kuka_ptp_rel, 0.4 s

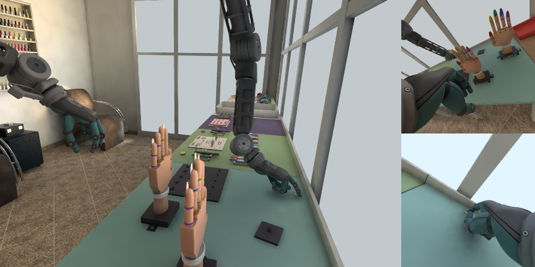R joints 11 40 -120 68 60 -49 -142, -144 -406 -5, -19 -9 -98, -88 -42 22, 0, tips 33 78 95, 29 111 121, 5 40 64, -10 38 58. L joints 42 56 -107 119 70 -34 -62, 150 122 203, -1 -2 -100, 49 87 -2, 24, tips 15 -27 124, 24 -67 125, 6 -67 125, -10 -40 66. Torso joints 675. Camera -503 283 425, 72 -63 -28, -66 -75 2

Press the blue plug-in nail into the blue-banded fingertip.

R: PTP_REL {A1 0.19, A2 -0.11, A3 0.09, A4 0.15, A5 0.07, A6 -0.31, A7 0.02}
L: GRIP(24.5)
